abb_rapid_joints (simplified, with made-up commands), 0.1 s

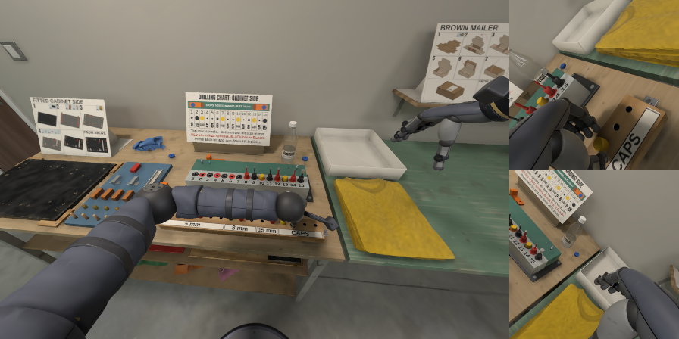R joints 1 113 13 108 108 -59 13, 480 -400 336, 0 0 -100, 98 17 0, 96, tips 15 -12 123, 21 106 124, 4 106 125, -13 107 122, -28 104 102. L joints 71 4 -92 98 36 -76 71, 466 -145 50, 0 0 -100, -89 46 0, 28, tips 15 -25 124, 21 -69 125, 4 -68 125, -12 -69 122, -27 -71 109. Torso joints 661. Base. Camera 134 0 580, 75 0 -66, -1 -100 0
T_ROB_R: MoveAbsJ [1.3,112.8,12.7,107.7,108.3,-59.4,13.0], v10, fine, tool0;
T_ROB_R: g_MoveTo 96.0;
T_ROB_R: Set_thumb [15.0,-12.0,123.1];
T_ROB_R: Set_index [21.1,105.7,124.2];
T_ROB_R: Set_middle [4.0,106.3,125.3];
T_ROB_R: Set_ring [-12.5,106.7,121.6];
T_ROB_R: Set_little [-28.2,104.4,102.2];
T_ROB_L: MoveAbsJ [71.4,3.8,-92.0,97.5,36.2,-75.8,71.4], v10, fine, tool0;
T_ROB_L: g_MoveTo 28.1;
T_ROB_L: Set_thumb [14.6,-25.4,124.1];
T_ROB_L: Set_index [20.8,-68.7,125.2];
T_ROB_L: Set_middle [3.6,-68.4,124.9];
T_ROB_L: Set_ring [-12.3,-68.9,121.7];
T_ROB_L: Set_little [-27.3,-70.6,108.9];
Set_torso [660.8];
Set_base [0.0,0.0,0.0];

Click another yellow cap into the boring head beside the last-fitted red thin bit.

T_ROB_R: MoveAbsJ [1.3,112.8,12.8,107.6,108.4,-59.4,13.0], v10, fine, tool0;
T_ROB_R: Set_thumb [14.9,-12.0,123.1];
T_ROB_L: MoveAbsJ [71.0,3.9,-92.3,97.5,35.7,-75.5,71.6], v50, fine, tool0;
T_ROB_L: g_MoveTo 28.0;
T_ROB_L: Set_thumb [14.6,-25.6,124.1];
T_ROB_L: Set_index [20.1,-69.4,125.1];
T_ROB_L: Set_little [-27.2,-70.8,108.9];
